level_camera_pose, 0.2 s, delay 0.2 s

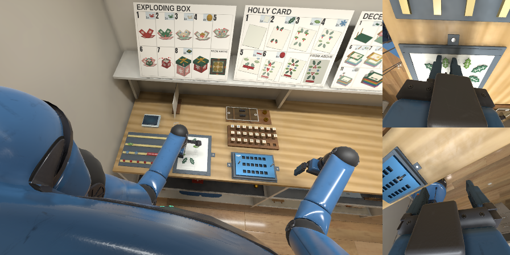R 529 803 241, 0 100 0, 92 0 -39, 94. L -52 904 398, 0 100 0, 24 0 97, 24. Base. Head 23 58. Camera 919, 0 85 53, 100 0 0
R632701310500600500592500461094 L487726350500600500524500597024 B500500500 E500500

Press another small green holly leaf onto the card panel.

L487724351500600500524500597024
